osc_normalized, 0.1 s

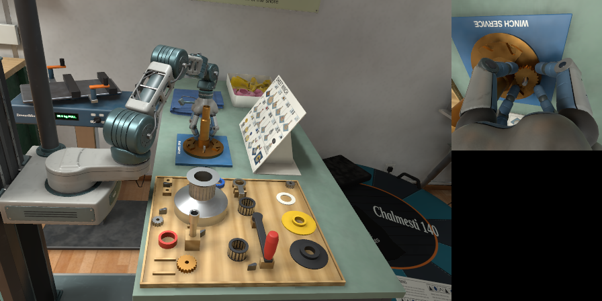R 456 409 888, 0 -17 -99, 70 70 -12, 52, tips 0 -36 158, 36 0 158, 0 36 157, -35 0 158. Base. Camera 374 -851 1550, 13 86 -50, 99 -9 10

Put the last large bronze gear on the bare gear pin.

[0.001, 0.015, 0.080, 0.000, 0.000, 0.000, 0.34, 0.000, 0.000, 0.000, 0.000, 0.000, 0.000, 0.000, 0.000, 0.000, 0.000, 0.000, 0.000, 0.000, 0.000, 0.000]
